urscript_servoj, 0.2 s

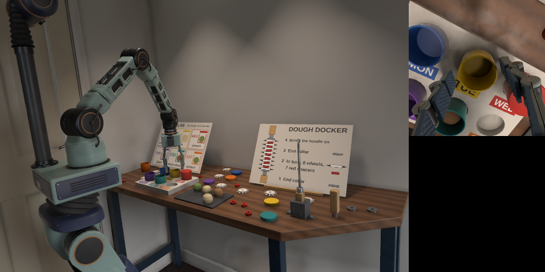R joints -14 46 8 98 -10 36 -22, 516 181 70, 1 0 -100, 77 -64 0, 69. Torso joints 391. Base. Camera -298 -1020 472, 65 74 -17, 74 -66 -8
servoj([-0.2458, 0.8076, 0.1474, 1.7084, -0.1794, 0.6322, -0.3826])
rq_move(128)
set_torso([0.391])
set_base([0.000, 0.000, 0.0000])

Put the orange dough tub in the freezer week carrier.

servoj([-0.2811, 0.7698, 0.1558, 1.6794, -0.1684, 0.7003, -0.3534])
rq_move(123)
